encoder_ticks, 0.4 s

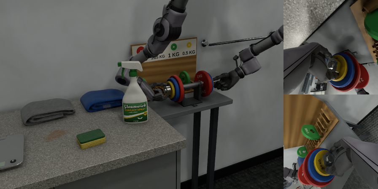R joints -37 6 91 90 -39 29, 191 -107 82, 35 94 0, 52 -20 -83, 25, tips 11 19 124, 23 75 125, 5 44 70, -11 40 62, -27 38 56. L joints 21 4 36 40 -106 65, 288 151 84, -47 -88 5, 40 -16 90, 26, tips 12 -18 124, 23 -74 125, 5 -44 69, -11 -40 62, -27 -38 56. Torso joints 775. Base. Camera -516 1016 529, 70 -61 -36, -67 -74 -5
1633,2111,3081,3069,1601,2378,25,11,19,124,23,75,125,5,44,70,-11,40,62,-27,38,56,2284,2092,2461,2507,842,2785,26,12,-18,124,23,-74,125,5,-44,69,-11,-40,62,-27,-38,56,775,0,0,2048

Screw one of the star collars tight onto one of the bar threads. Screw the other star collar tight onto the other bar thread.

1639,2097,3136,2855,1490,2749,10,21,66,105,19,31,105,5,44,66,-11,41,58,-27,38,53,2230,2094,2574,2511,856,2671,11,21,-62,107,19,-28,103,5,-44,64,-11,-41,57,-27,-39,53,775,0,0,2048
